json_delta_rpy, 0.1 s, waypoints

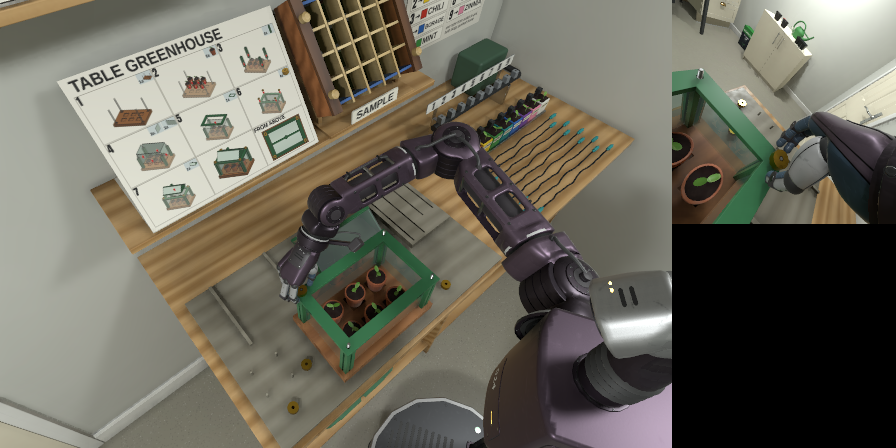R 503 -114 172, 0 -1 -100, 36 93 0, 33, tips 13 16 104, 20 62 105, 5 62 105, -8 34 55, -18 33 50. Base. Camera 314 242 926, 19 -57 -80, -94 -33 2

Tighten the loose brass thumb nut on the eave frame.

{"arm": {"position": {"x": -0.4, "y": -0.2, "z": 0.8}, "grip": 0.29, "thumb": {"thumb_x": 0.0, "thumb_y": 4.9, "thumb_z": 0.0}, "index": {"index_x": 0.0, "index_y": -4.9, "index_z": 0.0}, "middle": {"middle_x": 0.0, "middle_y": -4.9, "middle_z": 0.0}, "ring": {"ring_x": 0.0, "ring_y": 0.2, "ring_z": -1.7}, "little": {"little_x": 0.4, "little_y": 0.0, "little_z": -0.9}}, "base": {"forward": -0.1, "left": -0.2, "turn_left": 0.0}}
